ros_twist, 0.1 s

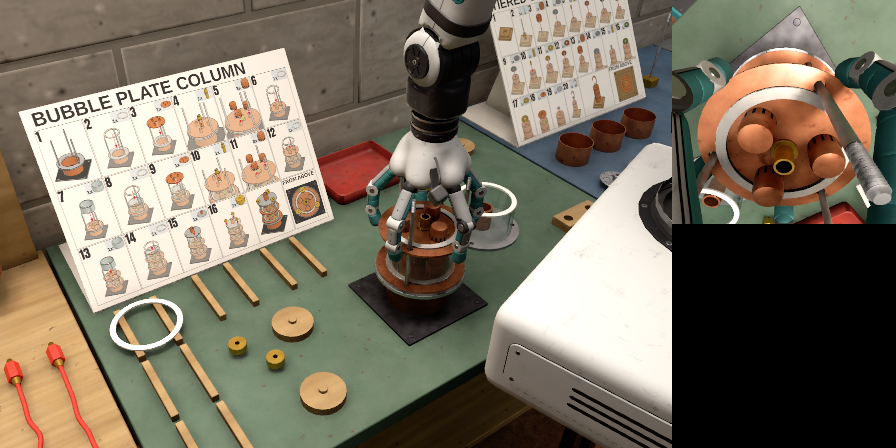R 408 -96 131, -1 0 -100, 96 -28 -1, 122, tips 0 -70 147, 66 -21 147, 41 55 147, -40 55 147, -65 -21 147. Base. Camera 38 544 679, 51 -62 -60, -77 -64 0

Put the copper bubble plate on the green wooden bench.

twist: {linear: {x: -0.001, y: -0.001, z: 0.097}, angular: {x: 0.00, y: 0.00, z: 0.00}}
gripper: {position: 0.107}
thumb: {thumb_x: 0.000, thumb_y: 0.000, thumb_z: 0.000}
index: {index_x: 0.000, index_y: 0.000, index_z: 0.000}
middle: {middle_x: 0.000, middle_y: 0.000, middle_z: 0.000}
ring: {ring_x: 0.000, ring_y: 0.000, ring_z: 0.000}
little: {little_x: 0.000, little_y: 0.000, little_z: 0.000}
cmd_vel: {linear: {x: 0.000, y: 0.000}, angular: {z: 0.00}}
